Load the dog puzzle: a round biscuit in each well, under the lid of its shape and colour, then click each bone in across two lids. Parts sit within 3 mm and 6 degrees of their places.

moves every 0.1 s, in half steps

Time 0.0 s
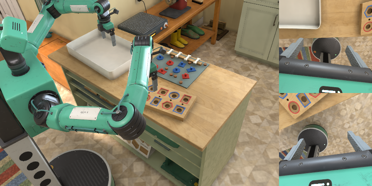C543 R493692467501600501558500419110e473651377 L438690566500600500558500419110e351646606

R497500500 L496500501
B501500497
B503502491
B505504481
L497502500 B508506471
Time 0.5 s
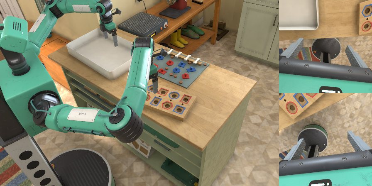C543 R493692463501600501555500416110e471651374 L442690564500600500555500416110e356646607

R496500501 B512507461
B515508453
B516510445
B518511437
B520512431
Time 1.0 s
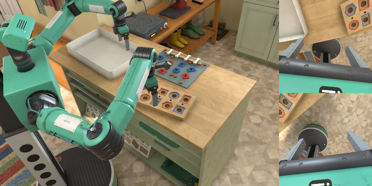C543 R494691442501600500538500407110e458652360 L463690551500600500538500407110e386647609

B522513425
B524513421
B525513418
B526514416
B525515415
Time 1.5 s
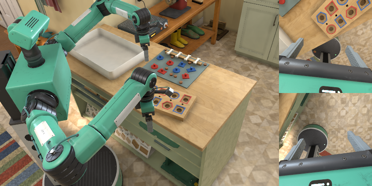C543 R491692408501600500509500400110e431652342 L494691522500600500509500400110e435647599

B525514416
B524514418
B524514421
B523513425
B521512431
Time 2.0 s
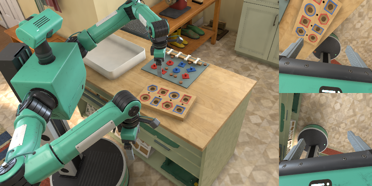C543 R478692382501600500483500401110e400652332 L511691491500600500483500401110e479647578

B519511437
B516510444
B514508452
B511507461
B509505470
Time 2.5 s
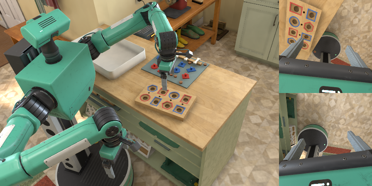C543 R464692364501600500463500407110e379652331 L518690464500600500463500407110e503647557

B506504480
B503502490
hold
hold
hold
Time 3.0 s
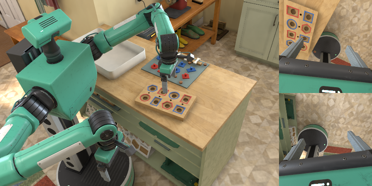C543 R462692362501600500461500408110e374652331 L518690460500600500461500408110e507647552

hold
L504500518500500500460
L509500538500498500460
L517500567500496500460
L523500588500496500460
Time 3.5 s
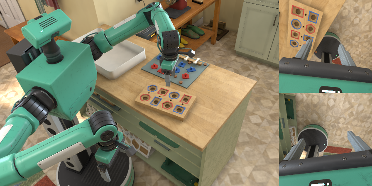C543 R462692361501600500461500408110e375652331 L521691469500600501462501407058e507648559

L529504603500496500464e485518586
L529508605500496500500e479518589
L530512607500496500500e478524587
L529514605500496500500e475528584
L529520605500494500500e473532579
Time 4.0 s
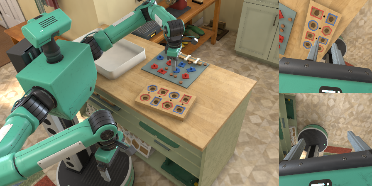C543 R462692362501600500461500408110e375652331 L528693494500600500465500406033e501654582

L527524604e470534576
L529530603500496500500e467534573
L527536598500496500500
L525544595501494499500
L525552593501494499500
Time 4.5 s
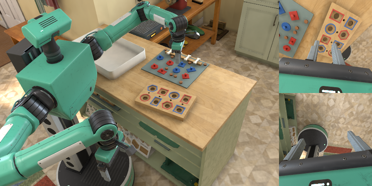C543 R462692362501600500461500408110e375652331 L536704523501600500470500405033e492663602

L525560587
L522568581500496500500
L518576571500494500500
L515584563e474528530
L514592553501496499500e480522522
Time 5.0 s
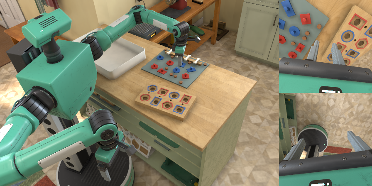C543 R462692362501600500461500408110e375652331 L541724542500600500473500404033e483673613

L512596541501496499500
L506600530500494500500
L504600521
L501590513500496500500
L500576506
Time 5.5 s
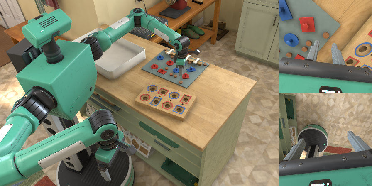C543 R462692362501600500461500408110e375652331 L543748548500600500477500403033e481679616

L499554501
L499534501
L499514499
hold
hold
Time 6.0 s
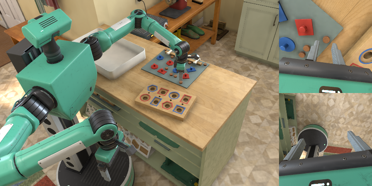C543 R462692362501600500461500408110e375652331 L543756548500600500477500403033e482681615

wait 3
L497496500500498500500
hold
L497496500
hold
hold
L499514499
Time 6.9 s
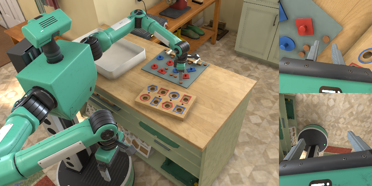C543 R462692362501600500461500408110e375652331 L543756548500600500478500402033e481681615

L497530497
L496538498500502500500e509500489
L497534500
L497524500
L497514500
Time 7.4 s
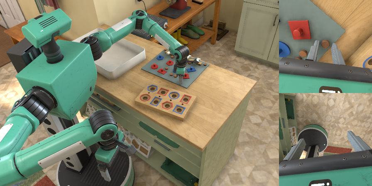C543 R462692362501600500461500408110e375652331 L543764548500600500477500403033e483682614

L499506501
hold
hold
L499496499500500497485
hold
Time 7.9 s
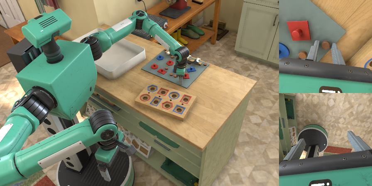C543 R462692362501600500461500408110e375652331 L543765548500600500477500403024e483682614

L497498500500500500500
hold
hold
hold
L499482499
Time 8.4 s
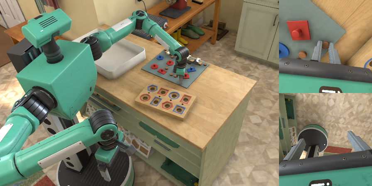C543 R462692362501600500461500408110e375652331 L543765548500600500477500403018e483682614

L499464490
L500452462
L500452431
L502466404
L503486393
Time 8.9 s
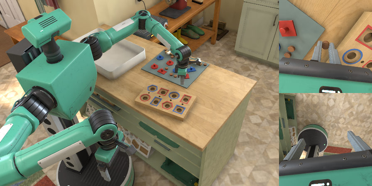C543 R462692362501600500461500408110e375652331 L544756535500600500477500403018e489680608

L503496387e561492422
L503498390e559492417
L501498402e549492423
L499502418
L500500442
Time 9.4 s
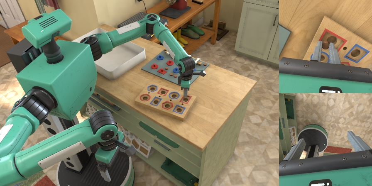C543 R462692362501600500461500408110e375652331 L545756508500600500478500403018e503678589

L498504466
L499502487
hold
L500498500
hold
hold
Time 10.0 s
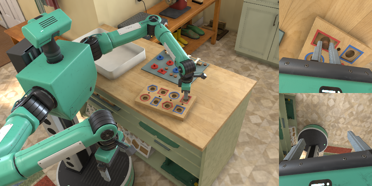C543 R462692362501600500461500408110e375652331 L545757503500600500477500403018e505679585

L497506503
L497514503
L497520503
L497518500
L497514500
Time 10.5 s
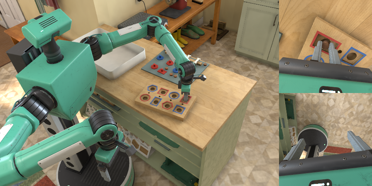C543 R462692362501600500461500408110e375652331 L545760504500600500477500403018e505680585

L499508501500498500503
L499504501
hold
hold
hold
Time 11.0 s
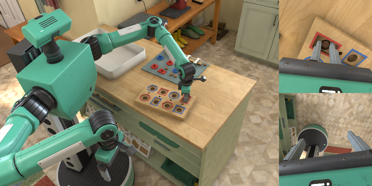C543 R462692362501600500461500408110e375652331 L545762504500600500478500402021e505681584

L498482504
L497468514500500500512
L492470549499496499500
L485486589500492500500
L482496614500490500500
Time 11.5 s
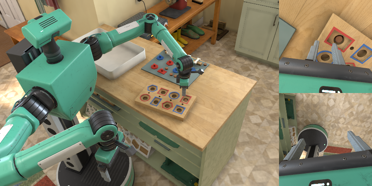C543 R462692362501600500461500408110e375652331 L543757516500600500482500402033e500680593

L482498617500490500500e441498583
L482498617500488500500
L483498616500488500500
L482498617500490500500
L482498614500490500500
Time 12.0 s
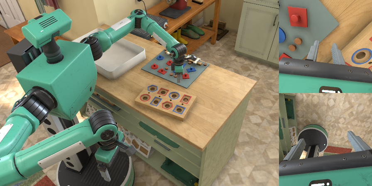C543 R462692362501600500461500408110e375652331 L539757543501600499491499400033e482681615

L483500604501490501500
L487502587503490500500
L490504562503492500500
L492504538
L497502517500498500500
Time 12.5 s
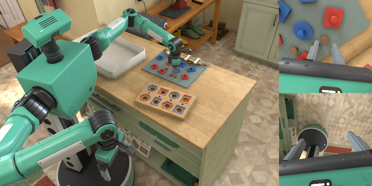C543 R462692362501600500461500408110e375652331 L536758564500600500498500400033e469683625

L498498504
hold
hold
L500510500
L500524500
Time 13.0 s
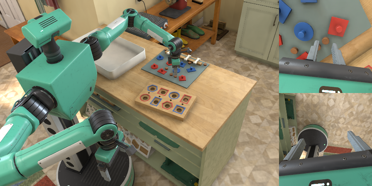C543 R462692362501600500461500408110e375652331 L536760564500600500498500400033e468683626

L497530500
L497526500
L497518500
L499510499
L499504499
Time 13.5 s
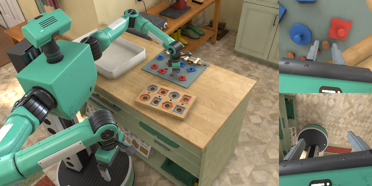C543 R462692362501600500461500408110e375652331 L536765564500600500498500400033e469684625

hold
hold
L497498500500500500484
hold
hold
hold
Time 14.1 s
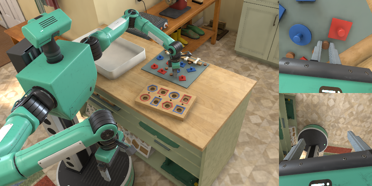C543 R462692362501600500461500408110e375652331 L536765564500600500498500400018e470684625

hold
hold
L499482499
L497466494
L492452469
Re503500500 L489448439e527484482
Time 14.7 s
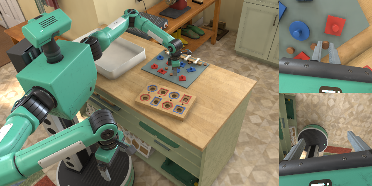C543 R462692362501600500461500408110e375652331 L535758560501600500498500400018e470683625

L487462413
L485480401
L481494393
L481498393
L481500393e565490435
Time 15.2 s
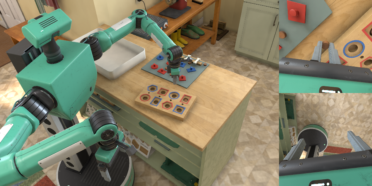C543 R462692362501600500461500408110e375652331 L531755533500600500498500400018e483680614

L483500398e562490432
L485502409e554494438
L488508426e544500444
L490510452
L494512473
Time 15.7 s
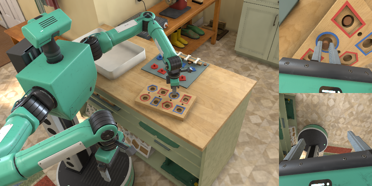C543 R462692362501600500461500408110e375652331 L529757514500600500498500400018e496679599

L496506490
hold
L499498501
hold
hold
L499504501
